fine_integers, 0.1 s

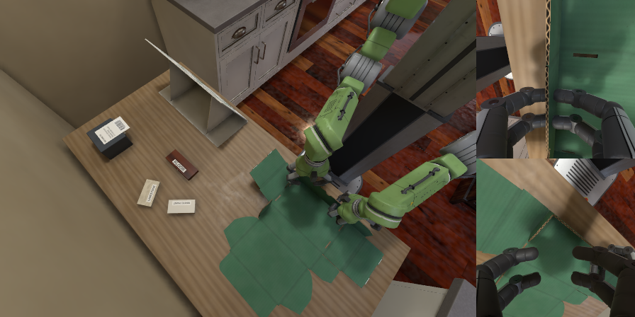R 427 -98 932, -3 16 -99, -62 77 14, 40, tips 18 -28 131, 18 28 131, -18 27 130, -18 -27 130. L 390 54 838, -15 -14 -98, 99 -3 -15, 0, tips 18 4 129, 18 -11 130, -18 -12 130, -18 3 127. Base. Camera 767 -116 1625, -31 -27 -91, -69 73 2
42693,-9789,93208,-10193,29376,2455,3973,1843,-2770,13072,1842,2803,13051,-1842,2731,13022,-1842,-2743,13042,39029,5421,83812,-22243,-21866,3238,0,1822,361,12886,1842,-1069,12983,-1842,-1168,13038,-1842,309,12712,0,0,0

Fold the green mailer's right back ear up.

41880,-9301,92453,-12482,28487,2510,3996,1843,-2774,13017,1842,2838,13016,-1842,2759,13032,-1842,-2772,13052,38906,5445,83582,-22193,-21813,3271,0,1831,-831,11907,1742,1328,11285,-1842,1066,11662,-1842,-2196,10208,4,2,1
